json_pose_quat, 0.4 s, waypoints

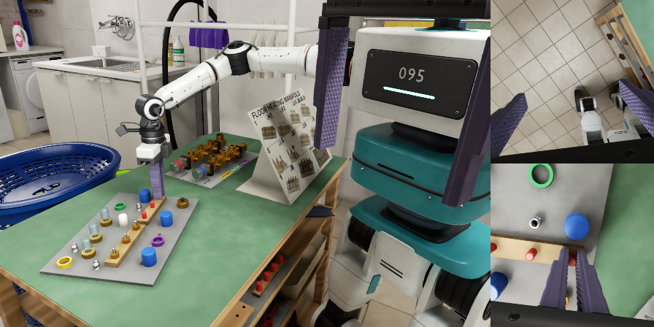R 456 -521 837, 0 0 -100, -67 -74 0, 11. L 474 183 1207, 0 0 -100, 0 -100 0, 128. Base. Camera 737 354 1328, -51 -76 -41, -83 55 1
{"right": {"position": [0.456, -0.521, 0.837], "rotation": [0.000, 0.933, -0.360, -0.001], "gripper": 0.011}, "left": {"position": [0.474, 0.183, 1.207], "rotation": [0.000, 1.000, 0.000, 0.001], "gripper": 0.128}, "base": [0.000, 0.000, 0.000]}

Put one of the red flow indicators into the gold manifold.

{"right": {"position": [0.446, -0.532, 0.889], "rotation": [0.000, 0.927, -0.374, 0.000], "gripper": 0.008}}
